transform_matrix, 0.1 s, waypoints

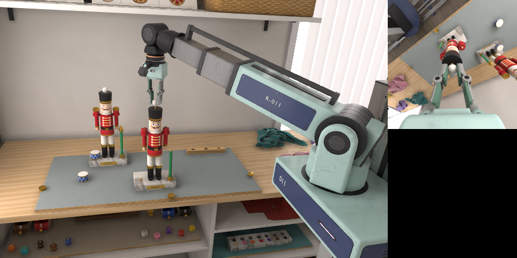R 458 -479 363, -1 -1 -100, 87 -50 0, 20. Base. Camera 585 594 705, -23 -89 -38, -97 23 6
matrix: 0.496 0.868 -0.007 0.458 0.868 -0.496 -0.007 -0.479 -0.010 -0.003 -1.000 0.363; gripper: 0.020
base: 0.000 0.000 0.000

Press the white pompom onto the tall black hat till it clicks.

matrix: 0.502 0.865 0.004 0.458 0.865 -0.502 -0.006 -0.479 -0.003 0.006 -1.000 0.351; gripper: 0.001
